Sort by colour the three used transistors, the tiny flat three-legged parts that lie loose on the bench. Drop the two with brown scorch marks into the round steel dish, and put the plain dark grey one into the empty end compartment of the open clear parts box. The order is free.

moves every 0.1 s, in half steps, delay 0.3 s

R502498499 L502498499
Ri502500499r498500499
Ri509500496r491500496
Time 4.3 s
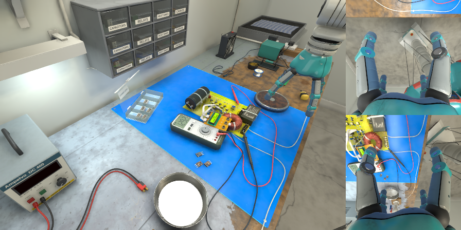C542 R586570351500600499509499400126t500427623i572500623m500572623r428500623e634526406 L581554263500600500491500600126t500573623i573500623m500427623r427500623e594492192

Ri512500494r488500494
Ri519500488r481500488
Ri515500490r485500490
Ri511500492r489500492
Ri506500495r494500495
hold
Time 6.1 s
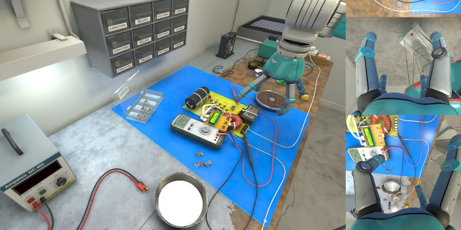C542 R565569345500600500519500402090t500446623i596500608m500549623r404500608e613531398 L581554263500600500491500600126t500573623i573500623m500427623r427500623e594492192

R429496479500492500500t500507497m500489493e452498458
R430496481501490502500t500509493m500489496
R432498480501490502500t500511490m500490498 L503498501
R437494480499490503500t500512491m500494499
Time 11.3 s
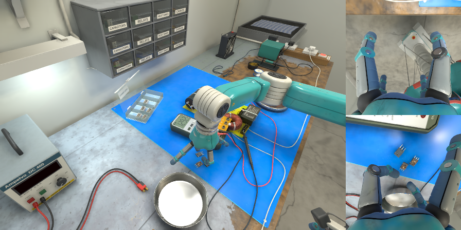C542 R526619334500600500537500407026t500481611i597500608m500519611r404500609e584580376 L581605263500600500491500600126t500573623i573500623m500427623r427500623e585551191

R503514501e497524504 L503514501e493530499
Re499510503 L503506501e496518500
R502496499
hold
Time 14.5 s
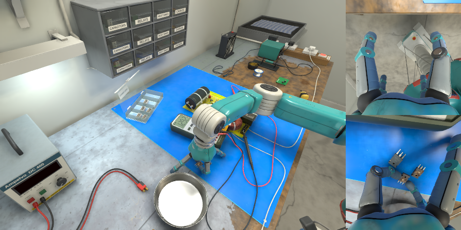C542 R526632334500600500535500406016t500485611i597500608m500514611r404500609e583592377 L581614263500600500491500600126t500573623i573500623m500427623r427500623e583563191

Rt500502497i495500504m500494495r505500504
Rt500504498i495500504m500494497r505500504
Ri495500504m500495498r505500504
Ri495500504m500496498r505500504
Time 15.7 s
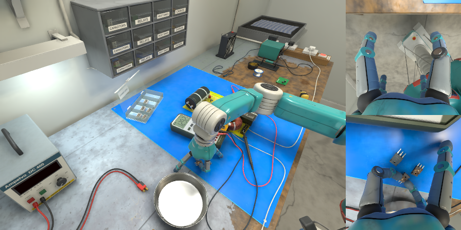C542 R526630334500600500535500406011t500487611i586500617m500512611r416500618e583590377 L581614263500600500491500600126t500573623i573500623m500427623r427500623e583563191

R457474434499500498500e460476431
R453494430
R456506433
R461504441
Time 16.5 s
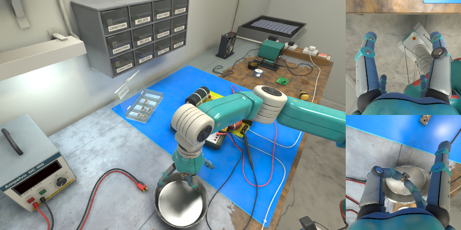C542 R512618314500600500535500406011t500487611i585500618m500511611r421500620e571580354 L581614263500600500491500600126t500573623i573500623m500427623r427500623e583563191

R496498489
hold
hold
hold
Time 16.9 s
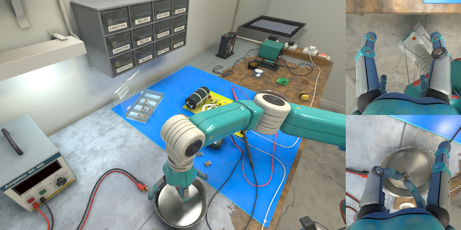C542 R507619307500600500535500406011t500487611i585500618m500511611r421500620e568580344 L581614263500600500491500600126t500573623i573500623m500427623r427500623e583563191

Rt500502499i501500499m500497498
Rt500500501i501500500m500499500
Rt500498500m500502500
Rt500497500i501500499m500503500
Rt500495500i503500498m500507500r497500498
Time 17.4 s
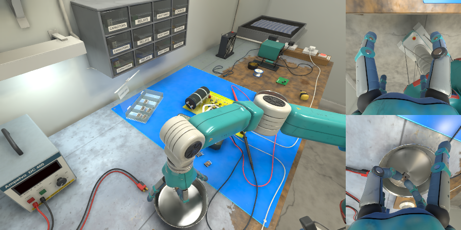C542 R507618307500600500535500406011t500487611i585500618m500511611r421500620e568580343 L581614263500600500491500600126t500573623i573500623m500427623r427500623e583563191

Ri507500495r490500494
Ri508500494r489500493
Rr490500493
R507496508t500498500i504500497m500502500r492500494
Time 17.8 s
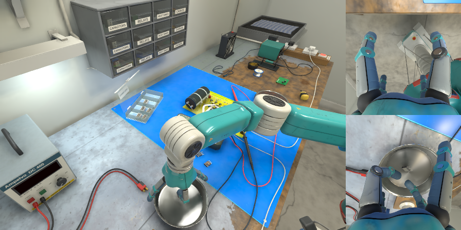C542 R507618307500600500535500406016t500484611i585500617m500514611r421500620e568580343 L581614263500600500491500600126t500573623i573500623m500427623r427500623e583564191

R518496520i503500497m500502500
R535494535i503500497r496500497
R549492548i503500497r497500498
R559492561
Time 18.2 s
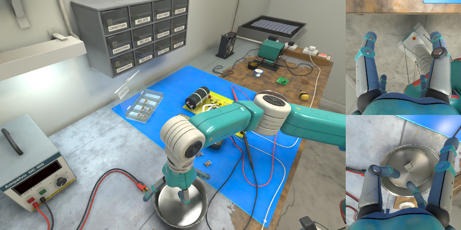C542 R507618307500600500535500406023t500482611i592500613m500518611r410500613e568580344 L581614263500600500491500600126t500573623i573500623m500427623r427500623e583563191

R566492571r499500499
R569496572
R566502566
R554512553r497500498
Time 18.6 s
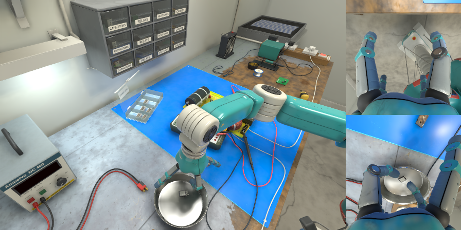C542 R517618317500600500535500406026t500480611i595500609m500520611r404500609e574581361 L581614263500600500491500600126t500573623i573500623m500427623r427500623e583564191

R539524538
R522532524r497500497
R510530510r499500499
R504520503
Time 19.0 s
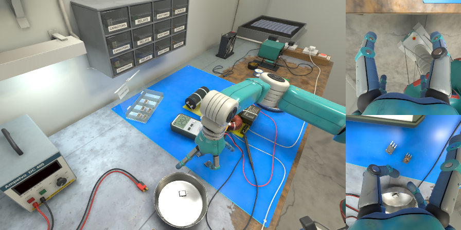C542 R531619332500600500535500406026t500480611i596500609m500520611r406500611e585581378 L581614263500600500491500600126t500573623i573500623m500427623r427500623e583564191

hold
hold
hold
R500498500
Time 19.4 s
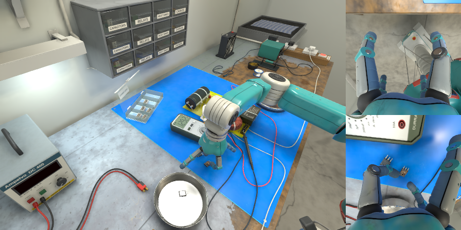C542 R534626335500600500535500406026t500480611i596500609m500520611r403500608e588584382 L581614263500600500491500600126t500573623i573500623m500427623r427500623e583564191

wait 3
R504508503498506501500
R506520503498510501500
R505524504500508500500
R503518501
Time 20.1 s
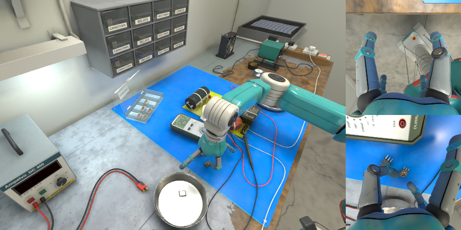C542 R534626335500600500535500406026t500480611i596500609m500520611r404500608e588584382 L581614263500600500491500600126t500573623i573500623m500427623r427500623e583564191

R502508499
hold
R503498501
Rt500504500m500496500
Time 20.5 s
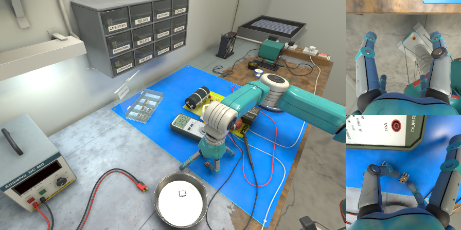C542 R534631336500600499530499405026t500480611i596500609m500520611r404500608e589586383 L581614263500600500491500600126t500573623i573500623m500427623r427500623e583564191

Rt500505500m500495500
Rt500505500m500495500
Rt500504500m500495500
Rt500504500m500495500
Rt500504500m500495500
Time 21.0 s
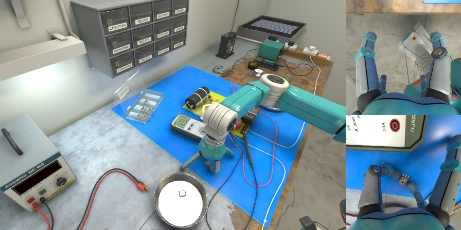C542 R534632336500600499530499405021t500483611i596500609m500517611r404500608e589586384 L581614263500600500491500600126t500573623i573500623m500427623r427500623e583564191

Rt500501499m500498498
Rt500502497i497500503m500494495r504500503
Rt500503497i495500504r505500504
Rt500504498i495500504m500494497r505500504
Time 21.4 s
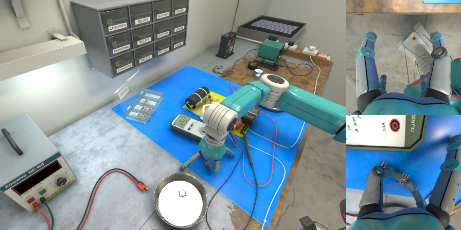C542 R534632336500600499530499405013t500487612i596500609m500514612r404500608e589586384 L581614263500600500491500600126t500573623i573500623m500427623r427500623e583564191

Rt500504498i495500504r505500504
Ri495500504r505500504
Ri494500504r505500504
R500496500i494500504r506500504
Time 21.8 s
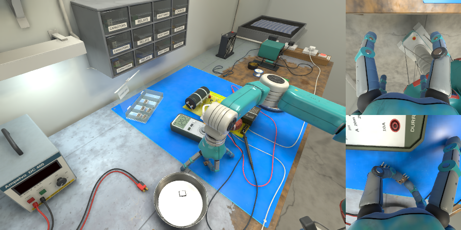C542 R534632336500600499530499405011t500487611i592500612m500512610r408500611e589586384 L581614263500600500491500600126t500573623i573500623m500427623r427500623e583564191

R500486500
R501470497i494500504r505500503
R499450494i495500503r505500503
R492440486
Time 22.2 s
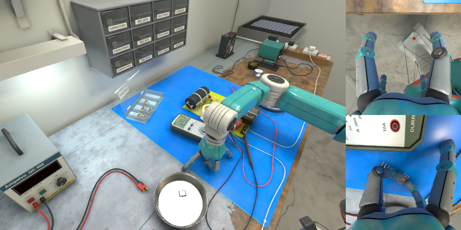C542 R534631336501600499530499405011t500488611i588500615m500512611r413500616e589586383 L581614263500600500491500600126t500573623i573500623m500427623r427500623e583564191

R476444461
R461456437i498500501r502500501
R452478424
R451494422
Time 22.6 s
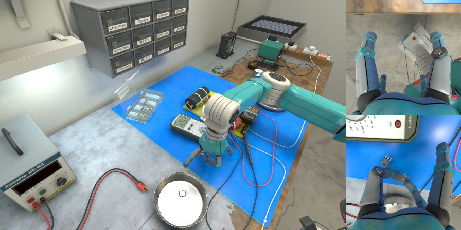C542 R533622334500600499530499405011t500488611i582500619m500512611r419500619e587583381 L581614263500600500491500600126t500573623i573500623m500427623r427500623e583564191

R455502426
R459504433
R468504445
R473502455
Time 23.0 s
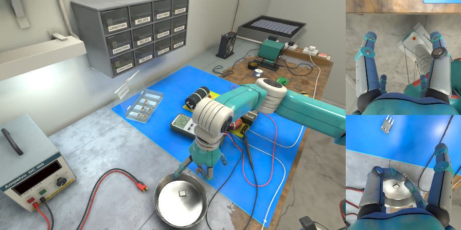C542 R523617319501600499530499405011t500488611i580500620m500512611r420500620e576581366 L581614263500600500491500600126t500573623i573500623m500427623r427500623e583563191

R479500466
R487500475
R493498488
hold
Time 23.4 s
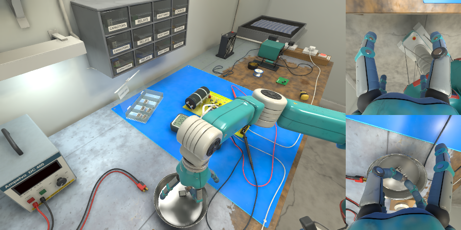C542 R515618306500600500530500405011t500488611i580500620m500512611r421500620e570581351 L581614263500600500491500600126t500573623i573500623m500427623r427500623e583563191

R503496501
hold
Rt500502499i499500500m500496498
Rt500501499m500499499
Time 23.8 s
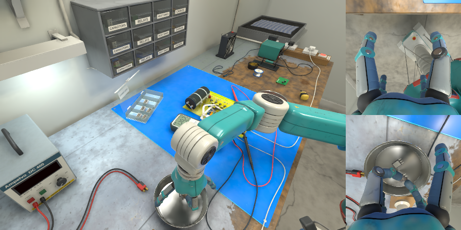C542 R513618303500600500530500405011t500488611i580500620m500512611r420500620e569581347 L581614263500600500491500600126t500573623i573500623m500427623r427500623e583563191

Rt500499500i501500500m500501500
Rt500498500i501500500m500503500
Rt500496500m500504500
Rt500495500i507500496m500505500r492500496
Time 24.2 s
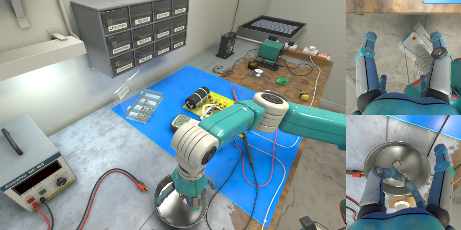C542 R513618303500600500530500405011t500488611i579500620m500512611r421500620e569581347 L581614263500600500491500600126t500573623i573500623m500427623r427500623e583564191

Ri510500493m500504500r489500493
Ri510500493r488500491
R502496504t500497500i508500494m500504500r492500494
R506496515t500489501i507500494m500511500r492500493
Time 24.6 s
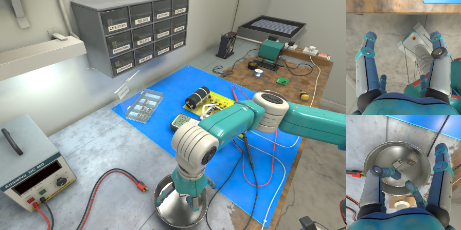C542 R513619303500600500530500405016t500485611i580500620m500515611r420500620e569581347 L581614263500600500491500600126t500573623i573500623m500427623r427500623e583564191

R514496529500502500500i505500496r494500495
R520494546502504499500i504500497r494500495
R524494560503506501500t500497499r498500498
R529494573503506501500r497500497
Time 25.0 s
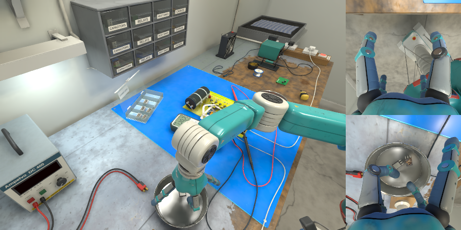C542 R513618304500600500530500405028t500479611i592500612m500521611r409500613e569581348 L581614263500600500491500600126t500573623i573500623m500427623r427500623e583563191

R532492583503508501500
R534494586504508500500
R533496585504506500500
R530504575503506501500
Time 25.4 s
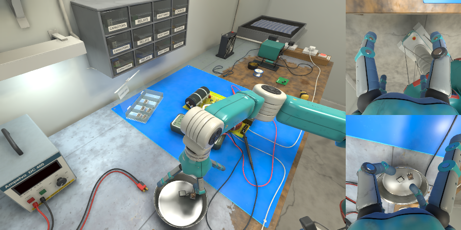C542 R518618317500600501526501404043t500472611i597500608m500528611r406500610e574581361 L581614263500600500491500600126t500573623i573500623m500427623r427500623e583564191

R526512564503504501500
R520522546
R513528527
R505528513
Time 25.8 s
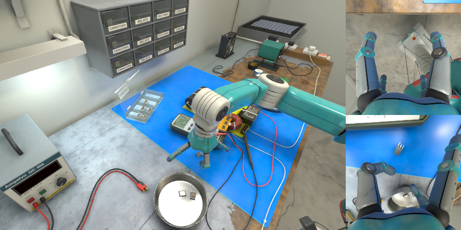C542 R525618335499600504521504402044t500471611i596500608m500528611r404500608e583581375 L581614263500600500491500600126t500573623i573500623m500427623r427500623e583564191

R502522504
R503512501
hold
hold
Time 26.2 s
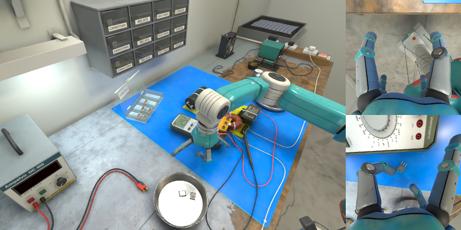C542 R528624342499600504520504402044t500471611i596500608m500528611r404500608e587583381 L581614263500600500491500600126t500573623i573500623m500427623r427500623e583564191

hold
hold
R499508503500502500500
R499520503500504500500
R499524503
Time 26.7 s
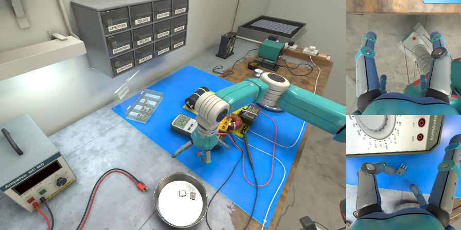C542 R528626342499600504520505402044t500471611i596500608m500528611r404500608e587584381 L581614263500600500491500600126t500573623i573500623m500427623r427500623e583564191

R501518502
R502508499
R502500499
hold
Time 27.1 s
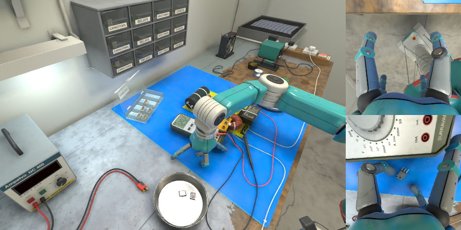C542 R527630343500600505519504402044t500471611i596500608m500528611r404500608e587585382 L581614263500600500491500600126t500573623i573500623m500427623r427500623e583564191

Rt500502500m500495500
hold
Rt500505500
Rt500505500m500495500
Rm500496500
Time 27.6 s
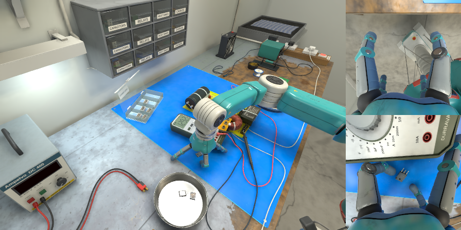C542 R527632343500600504519504402041t500472611i596500608m500526611r404500608e587586382 L581614263500600500491500600126t500573623i573500623m500427623r427500623e583564191

Rt500503500m500495500
Rt500503500m500495500
Rt500503500m500495500
Rt500503500m500495500
